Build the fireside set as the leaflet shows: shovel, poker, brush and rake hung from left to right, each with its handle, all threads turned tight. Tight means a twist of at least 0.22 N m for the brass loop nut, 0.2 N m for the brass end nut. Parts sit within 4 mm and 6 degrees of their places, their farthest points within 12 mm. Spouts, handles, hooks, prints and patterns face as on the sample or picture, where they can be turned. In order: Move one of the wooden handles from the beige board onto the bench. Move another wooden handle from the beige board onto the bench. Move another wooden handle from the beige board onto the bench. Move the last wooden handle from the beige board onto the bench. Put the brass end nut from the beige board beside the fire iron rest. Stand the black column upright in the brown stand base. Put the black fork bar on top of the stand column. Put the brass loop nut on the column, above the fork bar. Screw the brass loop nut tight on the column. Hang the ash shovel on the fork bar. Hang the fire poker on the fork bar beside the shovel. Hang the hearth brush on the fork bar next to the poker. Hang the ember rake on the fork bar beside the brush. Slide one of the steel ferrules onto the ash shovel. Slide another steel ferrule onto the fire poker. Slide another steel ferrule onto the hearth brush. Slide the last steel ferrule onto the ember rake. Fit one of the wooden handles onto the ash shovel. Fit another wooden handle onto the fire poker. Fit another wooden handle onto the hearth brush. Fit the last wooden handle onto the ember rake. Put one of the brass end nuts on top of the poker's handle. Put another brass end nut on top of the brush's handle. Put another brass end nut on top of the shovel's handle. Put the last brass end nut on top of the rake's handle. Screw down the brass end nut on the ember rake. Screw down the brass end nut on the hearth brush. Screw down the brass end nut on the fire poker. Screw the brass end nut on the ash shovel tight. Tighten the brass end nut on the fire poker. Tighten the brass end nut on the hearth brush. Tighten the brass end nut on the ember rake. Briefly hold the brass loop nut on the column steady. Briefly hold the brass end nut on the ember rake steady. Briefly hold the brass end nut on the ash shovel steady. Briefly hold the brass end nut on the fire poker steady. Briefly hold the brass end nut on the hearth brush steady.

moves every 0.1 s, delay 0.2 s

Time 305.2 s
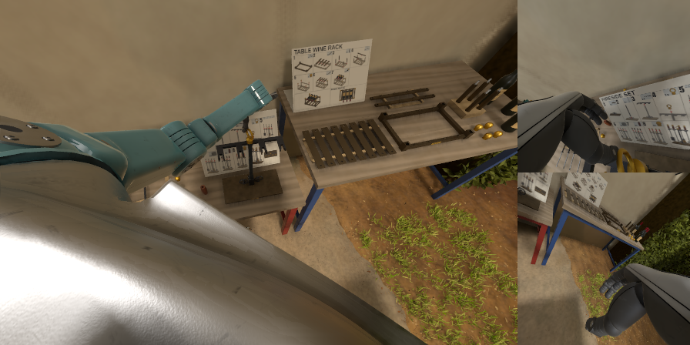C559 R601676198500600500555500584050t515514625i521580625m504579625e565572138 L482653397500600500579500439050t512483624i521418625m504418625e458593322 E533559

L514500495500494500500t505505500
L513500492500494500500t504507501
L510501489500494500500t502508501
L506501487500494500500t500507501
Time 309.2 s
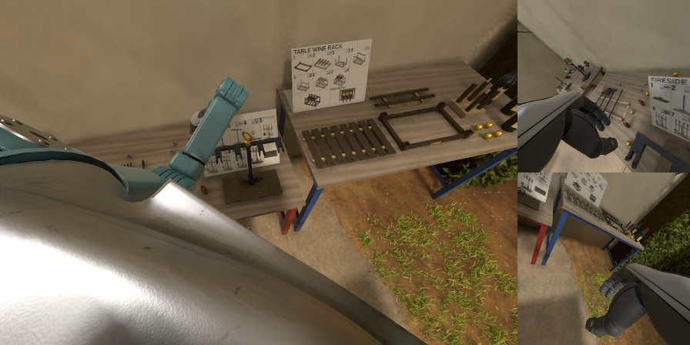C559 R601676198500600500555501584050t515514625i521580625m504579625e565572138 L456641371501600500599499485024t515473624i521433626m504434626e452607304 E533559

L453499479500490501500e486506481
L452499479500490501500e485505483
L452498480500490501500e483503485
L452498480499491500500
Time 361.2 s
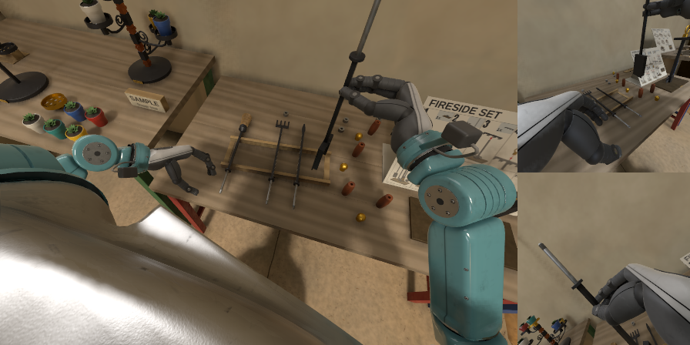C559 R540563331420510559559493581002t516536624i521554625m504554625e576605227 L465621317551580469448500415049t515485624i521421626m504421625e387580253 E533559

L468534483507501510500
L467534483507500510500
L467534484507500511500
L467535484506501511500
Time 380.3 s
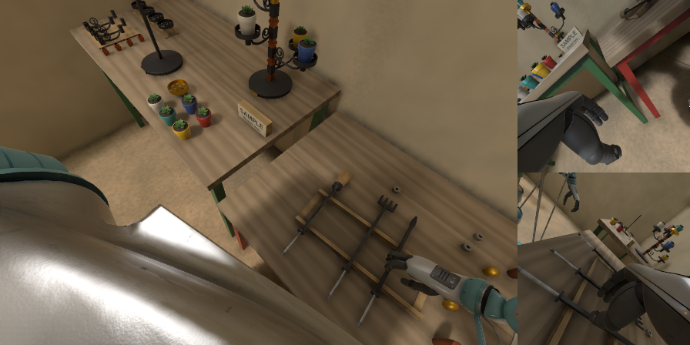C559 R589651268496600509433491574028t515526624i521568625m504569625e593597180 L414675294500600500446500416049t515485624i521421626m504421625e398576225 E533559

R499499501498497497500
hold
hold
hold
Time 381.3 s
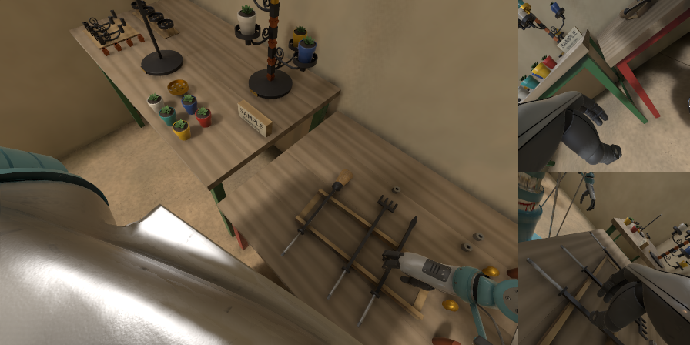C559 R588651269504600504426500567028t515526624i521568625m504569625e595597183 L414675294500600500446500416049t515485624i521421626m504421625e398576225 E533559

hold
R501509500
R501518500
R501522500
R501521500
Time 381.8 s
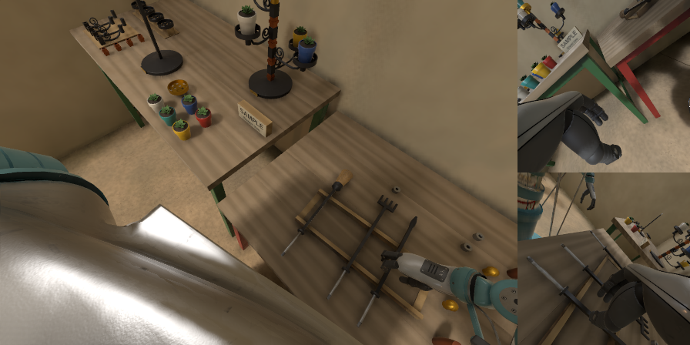C559 R588654269504600504426500567028t515526624i521568625m504569625e595597184 L414675294500600500446500416049t515485624i521421626m504421625e398576225 E533559

R500519501
R500516501
R501509501500499500500
R500503500
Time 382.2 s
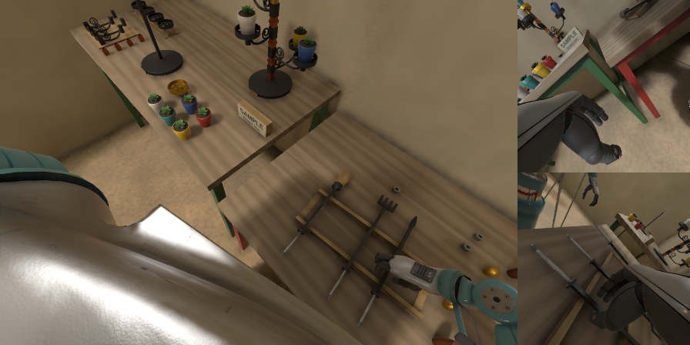C559 R589662269504600504426500567028t515526624i521568625m504569625e593599185 L414675294500600500446500416049t515485624i521421626m504421625e398576225 E533559

R500500500
Rt500502500i500497500m500498500
Rt500505500i500495500m500495500
Ri500495500
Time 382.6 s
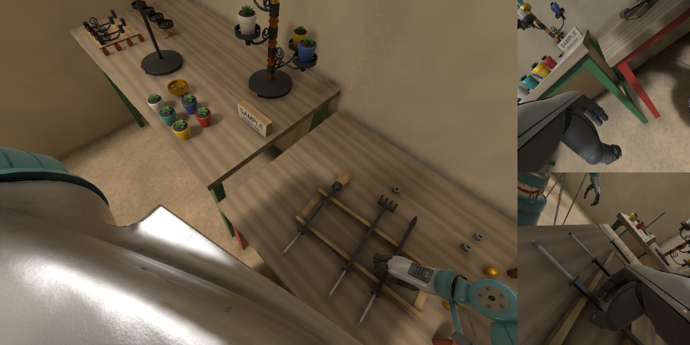C559 R589664269504600504425500566028t515526624i521568625m504569625e592600186 L414675294500600500446500416049t515485624i521421626m504421625e398576225 E533559

Rt500504500i500495500m500495500
Rt500503500i500495500m500495500
Rt500503500i500495500m500495500
Rt500504500i500495500m500495500
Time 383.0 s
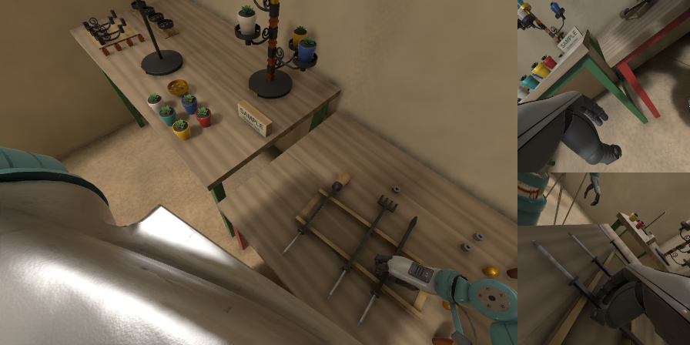C559 R589664269504600504425500566017t515531624i521562625m504563625e592600186 L414675294500600500446500416049t515485624i521421626m504421625e398576225 E533559

Rt500504500i500494500m500495500
Rt500504500i500494500m500495500
Rt500504500i500494499m500495500
Rt500501500i500498499m500499500
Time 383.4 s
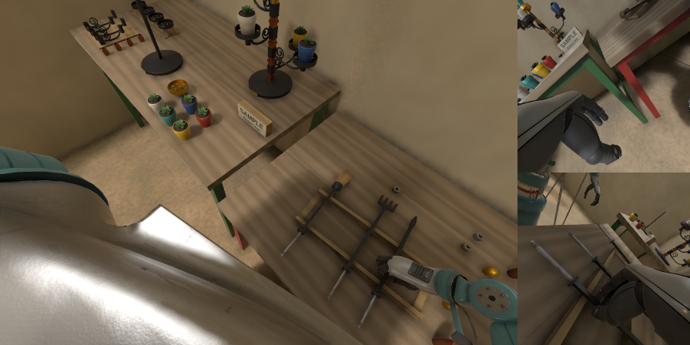C559 R589664269504600504425500566006t516535624i521556626m504557625e592600186 L414675294500600500446500416049t515485624i521421626m504421625e398576225 E533559

Rt500509497i499494497m500498498
Rt501517494i499490496m500496498
Rt502522491i498486494m500494496
Rt502520492
Rt502520492i499485494m501493497
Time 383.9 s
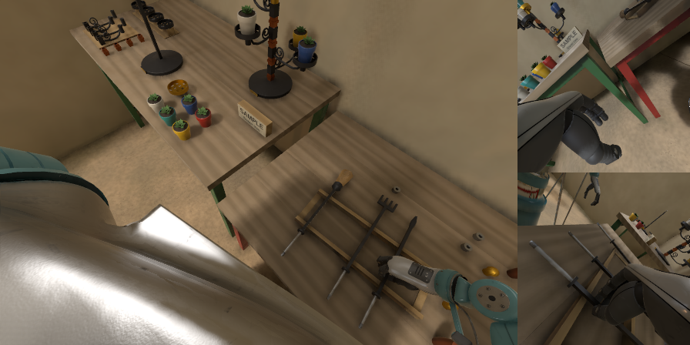C559 R589664269504600504425500566003t515536624i522554625m504555625e592600186 L414675294500600500446500416049t515485624i521421626m504421625e398576225 E533559

hold
hold
hold
R501496501497500503500
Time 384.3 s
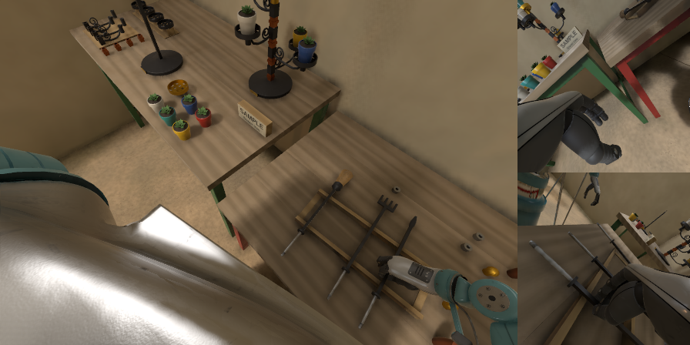C559 R589664269504600504425500566002t516537624i523554626m504555625e592600186 L414675294500600500446500416049t515485624i521421626m504421625e398576225 E533559

R502491502493500506500
R504486504489500509500
R505481506487500512500
R507475508486500513500
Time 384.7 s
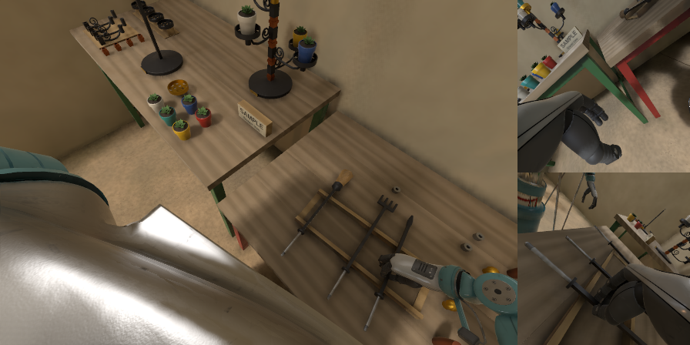C559 R589661269498600497425500567003t516536624i523553626m505555625e594600189 L414675294500600500446500416049t515485624i521421626m504421625e398576225 E533559

R508472510486501513500
R509470512486501513500
R510469515486502513500
R507472520488506512500
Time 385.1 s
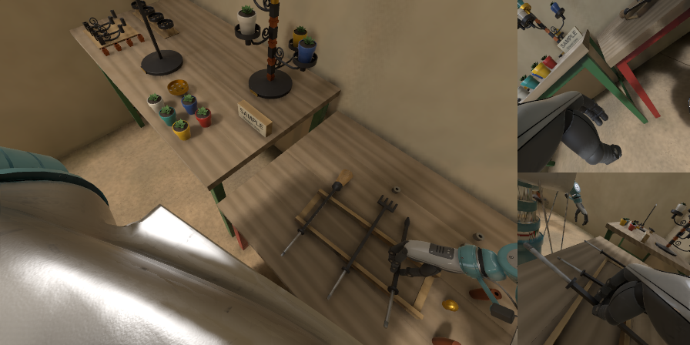C559 R591651272479595478426500567003t515536624i523553626m505555625e599597201 L414675294500600500446500416049t515485624i521421626m504421625e398576225 E533559

R502477524490510510500
R499480525491513509500t503521492
R498482526492515509500
R500484526494516509500
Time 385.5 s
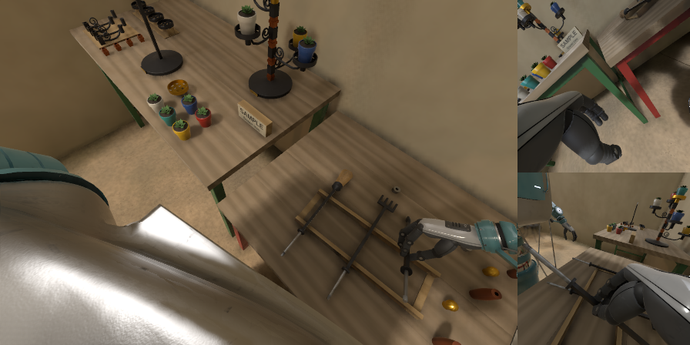C559 R593639280461585465433499575003t515536624i523553626m505555625e601593216 L414675294500600500446500416049t515485624i521421626m504421625e398576225 E533559

R503485526495515509500
R506486525495515510500
R507486524495515510500
R509487522495516510500
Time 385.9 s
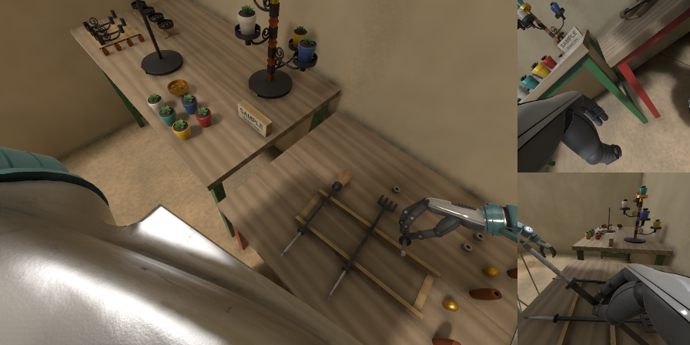C559 R592632291442575469452499587003t516536624i523553626m505555625e601591224 L414675294500600500446500416049t515485624i521421626m504421625e398576225 E533559

R512487521496516511500
R514489519497515511500
R515489518498515511500
R517490516498515511500
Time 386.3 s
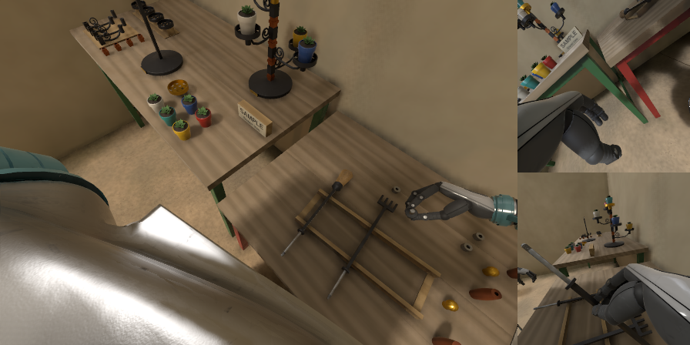C559 R596626301425562479473499596003t516536624i523553626m505555625e601588231 L414675294500600500446500416049t515485624i521421626m504421625e398576225 E533559

R519491514499515511500t504521492m500492496
R520491512499516511500
R521492510500516511500
R522492507501515511500
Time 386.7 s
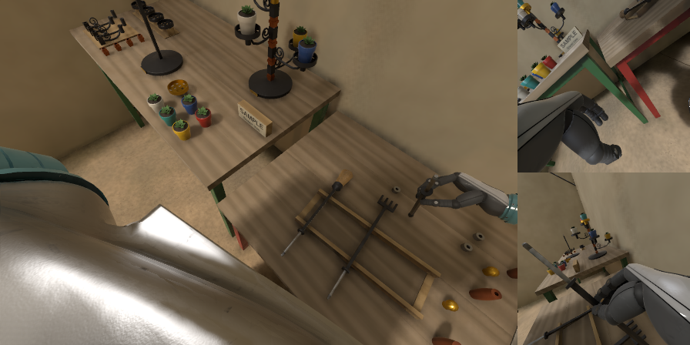C559 R603621308413549496495499600003t516536624i523553626m504555625e602584235 L414675294500600500446500416049t515485624i521421626m504421625e398576225 E533559

R522491504501515511500
R522490502502515511500
R522491499502515511500
R522491497503515511500
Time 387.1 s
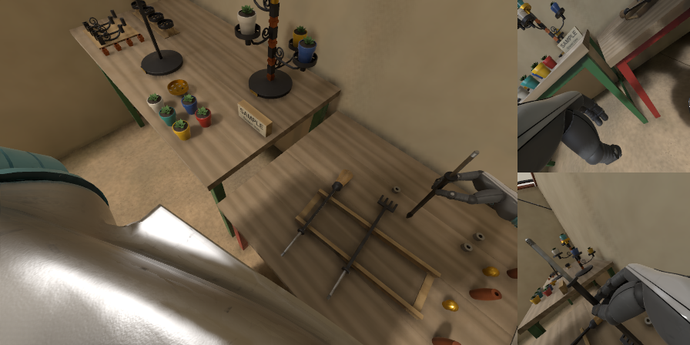C559 R612617312407533517518499598003t516536624i523553626m504555625e603582235 L414675294500600500446500416049t515485624i521421626m504421625e398576225 E533559

R521490495504516511500
R520489493504515511500
R518490492504514510500
R514492493504511507500
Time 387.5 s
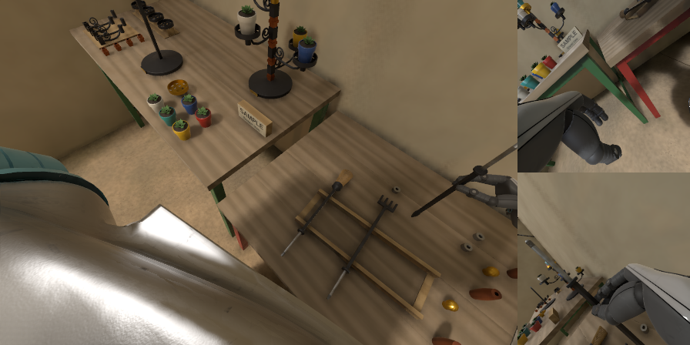C559 R621613311410517539540499592003t516536624i523553626m504555625e602587229 L414675294500600500446500416049t515485624i521421626m504421625e398576225 E533559

R509495495503508505500
R505497497502504503500
R501499499
hold
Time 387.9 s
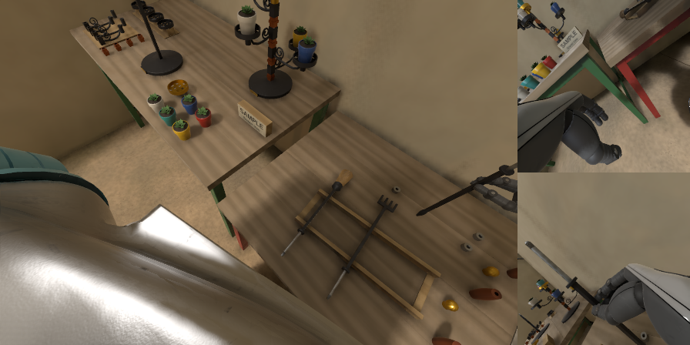C559 R627609309415506553553500585002t516536624i523553626m504554625e600593222 L414675294500600500446500416049t515485624i521421626m504421625e398576225 E533559

R499500500500500500500
R500500500
R500499499500501500500t504521492i496485493
R500494494500505500500
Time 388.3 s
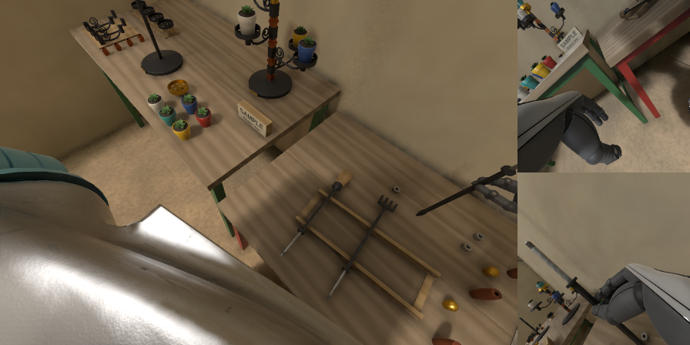C559 R627609309415505553553500585002t516536624i523553626m504554625e599593221 L414675294500600500446500416049t515485624i521421626m504421625e398576225 E533559

R500489488499509500500e489518467
R500483480499513500500t505521492i501486495
R500478476499517501500
R499475474500519501500i501485494m500496498
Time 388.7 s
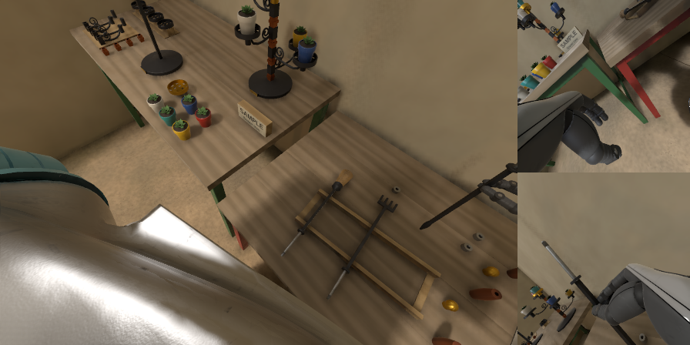C559 R627606306421506560561500580002t516536624i518554625m504553624e597597215 L414675294500600500446500416049t515485624i521421626m504421625e398576225 E533559

R498474474500519500500
R498475474500519500500
R498475474500519500500
R498475475500519501500
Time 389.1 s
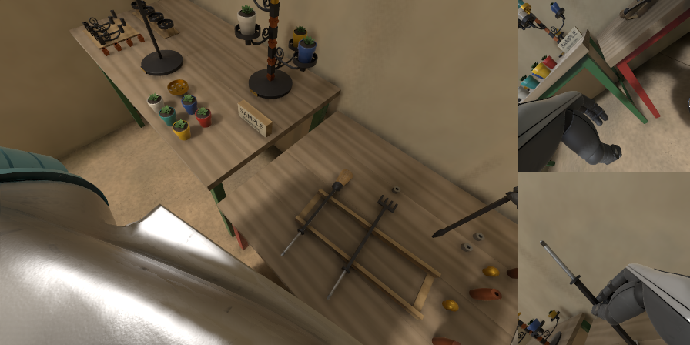C559 R628596296440507580580502560002t516537624i519554626m504553625e589604193 L414675294500600500446500416049t515485624i521421626m504421625e398576225 E533559

R498475477500517501500t503520492m501495497e483499472
R498479482501513500500e480505488
R499486488501510500500e481508498
R500493494
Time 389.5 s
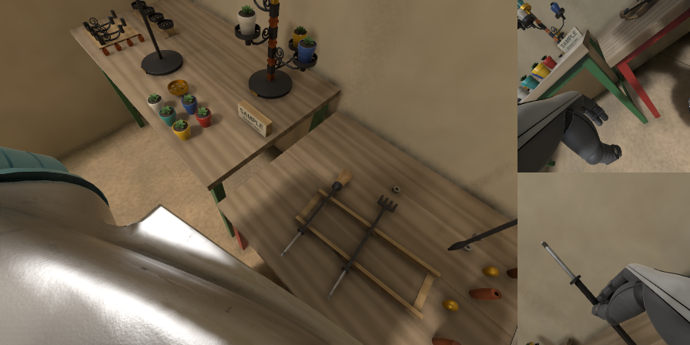C559 R628586286463508593593502537002t516537624i519554626m504553624e582603177 L414675294500600500446500416049t515485624i521421626m504421625e398576225 E533559

R500498498
R500500500500500500500
Rt502520492
hold
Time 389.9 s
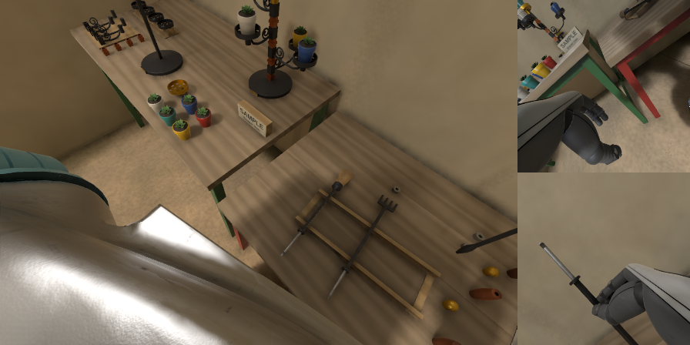C559 R628584283469507595595502531002t516537624i519554626m505554624e577605176 L414675294500600500446500416049t515485624i521421626m504421625e398576225 E533559

B499500499
B491500492
B478500481
B463501468
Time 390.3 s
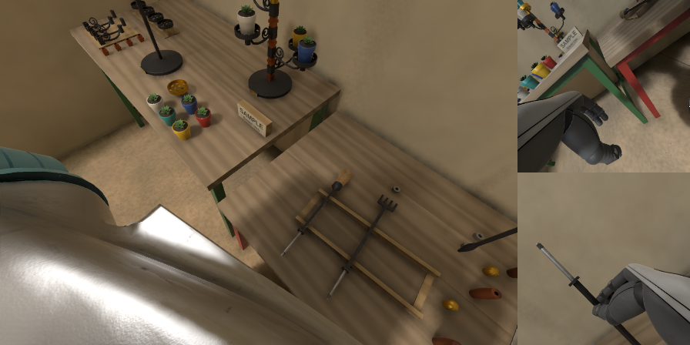C559 R628584283470507595595502530002t515537624i519554626m505554625e577605177 L414675294500600500446500416049t515485624i521421626m504421625e398576225 E533559

B452501458
B445502451
B443502450
R499499500 B446502453
